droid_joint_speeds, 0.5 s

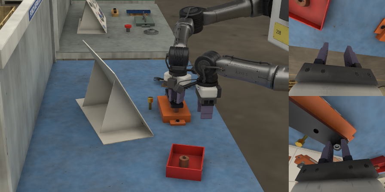R joints 80 8 -97 72 83 -79 -151, 570 23 88, 0 0 -100, -60 80 -1, 25. L joints 72 45 -77 93 78 -91 33, 562 268 140, -1 0 -100, -21 -98 0, 46. Torso joints 384. Base. Camera 1174 1531 787, -27 -88 -39, -96 29 2

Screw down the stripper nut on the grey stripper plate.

[0.00, 0.00, 0.00, 0.00, 0.00, 0.00, -0.01, 1.00, 0.00, 0.00, 0.00, 0.00, 0.00, 0.00, 0.00, 0.51, 0.000, 0.000, 0.000, 0.000]
